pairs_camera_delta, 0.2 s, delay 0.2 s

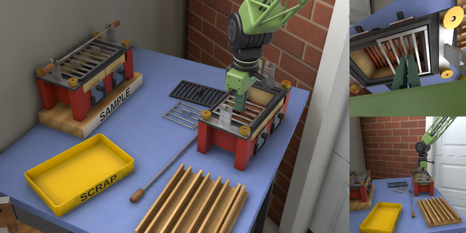R 177 -16 1149, -1 80 60, -57 49 -66, 5. Base. Camera 797, 1 -80 -60

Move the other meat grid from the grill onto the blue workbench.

position x=+0 y=-15 z=-12 grip=-5 | base forward=+0 left=+0 turn_left=+0.0
